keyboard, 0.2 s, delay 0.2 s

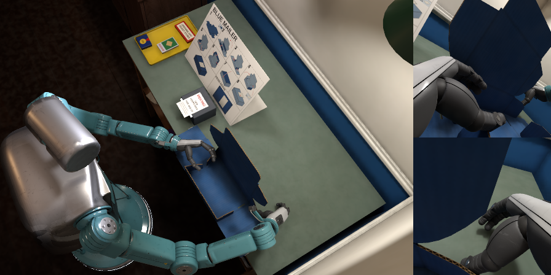R 257 1369 274, -18 89 41, 95 6 29, 64, tips 15 7 125, 21 86 125, 4 86 125. L 9 1328 445, 52 12 -84, -85 14 -51, 51, tips 22 -14 125, 21 -81 125, 6 -80 125. Base. Camera 1407, 1 92 39, 100 -1 0

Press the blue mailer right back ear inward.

R> a26 f1 w7 i8 e1 j1 L> z5
